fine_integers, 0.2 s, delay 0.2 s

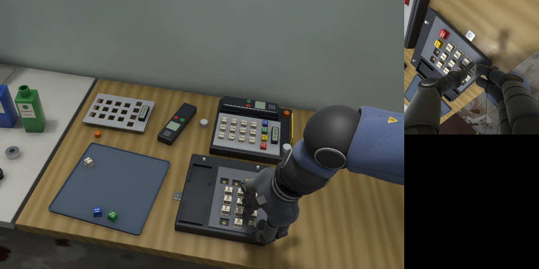R 560 -217 80, 22 20 -95, -72 -62 -30, 17, tips 0 -21 177, 15 18 178, -15 20 178. Base. Camera 63 -184 806, 69 13 -71, 25 -97 6
55951,-21721,7953,-26002,11854,-1627,1735,0,-2069,17659,1517,1841,17807,-1517,1992,17836,0,0,0

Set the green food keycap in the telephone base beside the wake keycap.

55028,-14324,8328,-26556,12358,-1304,1683,0,-2058,17664,1517,1853,17802,-1517,1935,17775,-5,-9,-2
